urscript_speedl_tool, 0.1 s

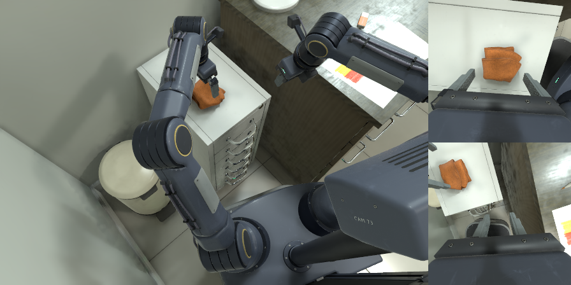R 184 668 499, -15 95 26, 87 0 49, 44. L -54 754 553, 8 99 6, 64 0 -77, 110. Base. Camera 1456, -2 91 41, 100 2 0

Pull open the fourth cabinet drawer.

speedl(in_tool([0.000, 0.000, 0.000, 0.00, 0.00, 0.00]), a=5) # right
rq_move(153) # right
speedl(in_tool([-0.006, 0.007, 0.049, 0.04, 0.01, -0.04]), a=5) # left
rq_move(0) # left
set_base([0.000, 0.000, 0.00])
